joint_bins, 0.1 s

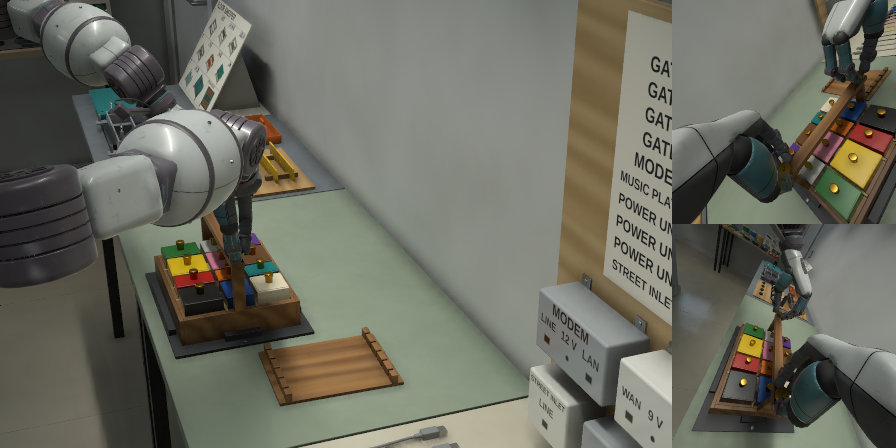R joints 146 55 -113 112 115 -48 -22, 674 -137 1019, 0 -1 -100, 35 94 -1, 14, tips 20 41 152, 35 75 154, 9 75 153. L joints 150 53 -116 124 74 -54 54, 674 127 1018, -1 1 -100, -91 40 1, 14, tips 21 -42 152, 33 -76 154, 9 -77 154. Torso joints 376. Base. Camera 364 -1605 1708, 29 87 -40, 95 -32 -2

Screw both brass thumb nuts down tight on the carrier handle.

136 128 120 136 105 134 169 1 128 128 128 128 128 128 128 128 128 125 130 130 123 147 135 92 1 128 128 128 128 128 128 128 128 128 128 128 128 128
